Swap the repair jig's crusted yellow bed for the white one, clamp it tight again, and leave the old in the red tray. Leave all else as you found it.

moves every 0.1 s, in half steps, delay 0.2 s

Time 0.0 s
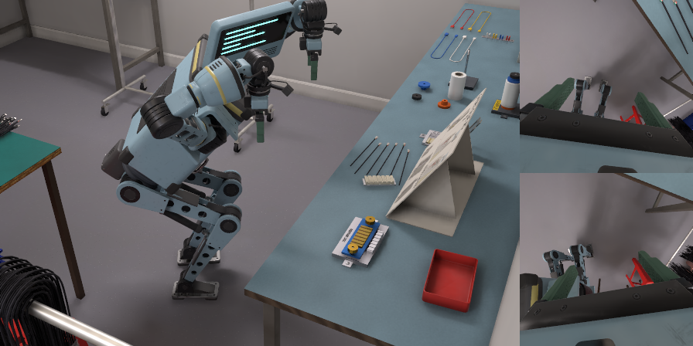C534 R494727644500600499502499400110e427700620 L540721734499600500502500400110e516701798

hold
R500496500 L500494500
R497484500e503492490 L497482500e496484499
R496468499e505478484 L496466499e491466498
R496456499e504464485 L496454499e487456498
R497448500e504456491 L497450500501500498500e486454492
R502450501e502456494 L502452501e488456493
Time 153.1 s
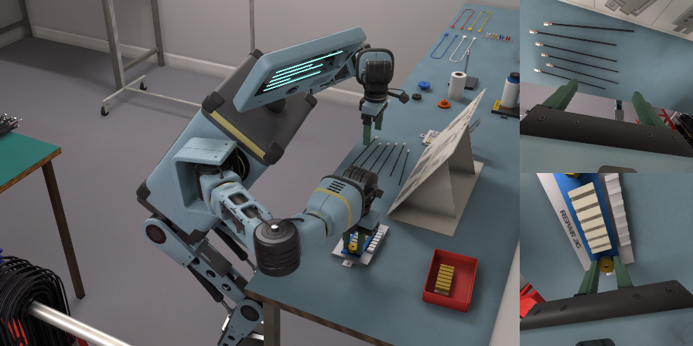C534 R555765554500600500572500431026e504712496 L581743659500600500452500412097e580709733

R500498500499614502500
R498498499499612502500
R498498499497610500500e498494499
R500498500497612500500
R500498500499612502500e500490500
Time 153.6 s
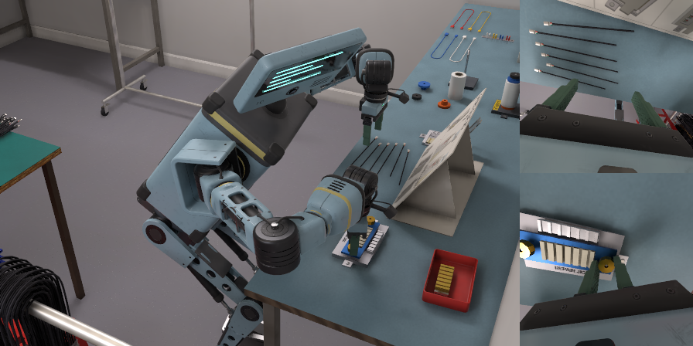C534 R555765554500600500474500403026e504711496 L581743659499600500452500412097e580709733

R500498500499612502500
R500498500499610502500
R500498500499612502500e502488504
R500498500497614500500
R500498500497612500500
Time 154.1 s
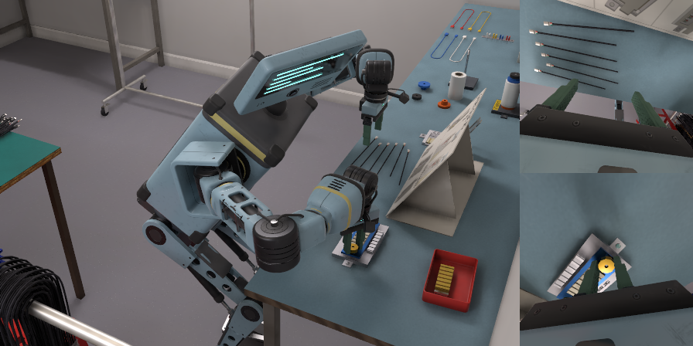C534 R555766554500600500403500476026e503709496 L581743659500600500452500412097e581710733

R500498500499582502500
R500498500500536500500
hold
R500498500500502500500
hold
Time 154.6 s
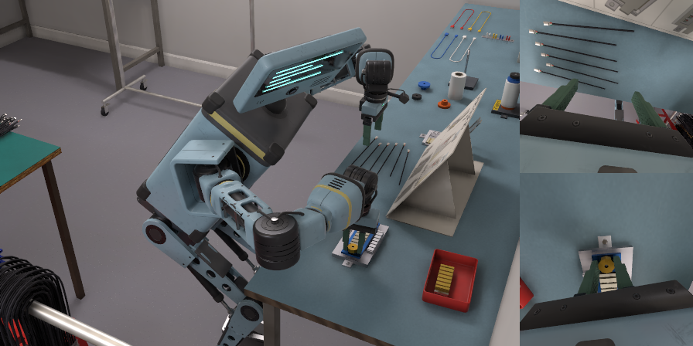C534 R555766554500600499406500533026e504708496 L581743659499600500452500412097e580709733

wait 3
R500496500
hold
hold
R501496498500452500514e498498499
R501496498502402501500
R500498500502384501500e502500501
R499502502500386500500
R499500502501386498500
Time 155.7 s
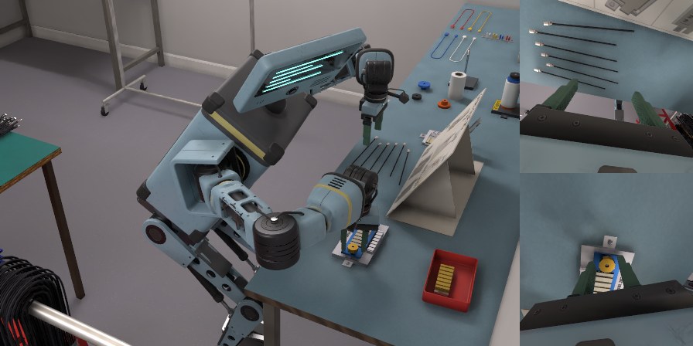C534 R555765554499600500401499486040e504708496 L581743659500600500452500412097e580709733

R500500500502384501500e498508496
R498500499502386501500
R500500500500384500500e502502501
R500500500500384500500
R500502500500384500500
